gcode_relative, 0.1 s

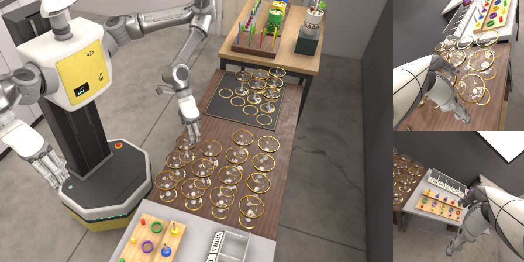R 495 -417 402, 0 0 -100, 100 0 0, 104, tips 9 -10 133, 25 112 135, 7 113 135, -11 113 131. L 568 93 143, -1 1 -100, -88 47 1, 102, tips 9 8 134, 26 -110 135, 7 -110 135, -11 -43 71. Base. Camera 1093 -597 1043, -40 57 -72, 82 57 0

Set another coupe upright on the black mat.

T2 G91 G1 X-0.1 Y-4.6 Z-5.8
